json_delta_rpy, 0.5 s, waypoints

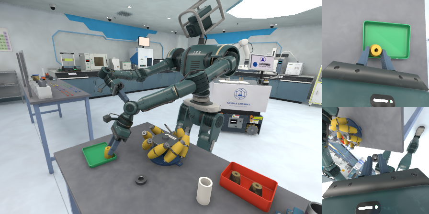R 526 -72 184, -39 60 -70, -3 -77 -64, 19. L 694 162 35, 51 -5 -86, -10 -100 0, 33. Base. Camera 826 762 424, -52 -80 -31, -84 54 3

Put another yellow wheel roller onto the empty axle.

{"right": {"position": {"x": 0.0, "y": 0.0, "z": 0.1}, "grip": 0.08}, "left": {"position": {"x": -58.0, "y": -1.9, "z": 135.3}, "rotation": {"roll": 12.9, "pitch": 11.7, "yaw": -6.3}, "grip": 0.22}, "base": {"forward": -0.2, "left": 0.2, "turn_left": 0.0}}
